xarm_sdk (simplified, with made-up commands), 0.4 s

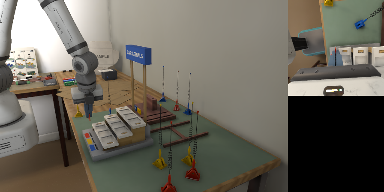R 361 -106 97, 3 25 -97, 99 -11 0, 1. Base. Camera 159 -866 431, 50 80 -33, 85 -53 -1
arm.set_servo_cartesian([360.8, -106.1, 97.3, 179.9, -14.8, 83.8])
arm.set_gripper_position(11)
base.move(0.0, 0.0, 0.0)

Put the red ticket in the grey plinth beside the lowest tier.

arm.set_servo_cartesian([350.6, -142.3, 55.6, 180.0, -14.3, 83.9])
arm.set_gripper_position(0)
base.move(-0.1, 0.0, 0.0)
